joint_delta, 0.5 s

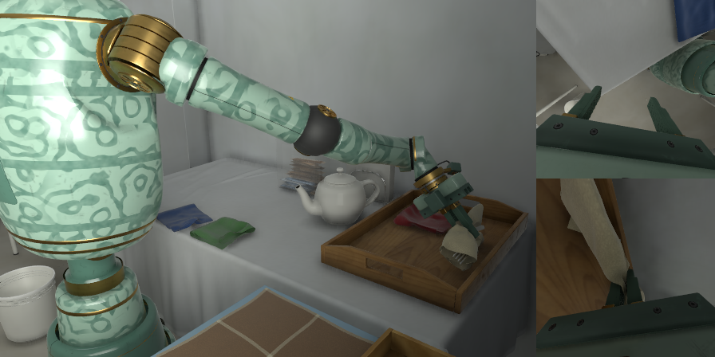R joints 59 36 -50 34 42 -86 31, 550 -609 79, 0 -67 -74, 0 -74 67, 7. L joints 32 97 -49 139 99 -83 26, 278 376 185, 1 0 -100, -71 -71 -1, 81. Torso joints 347. Base. Camera -332 -884 495, 68 66 -31, 69 -72 -5

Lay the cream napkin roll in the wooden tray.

R526456473386460582470498 L500500500500500501500500
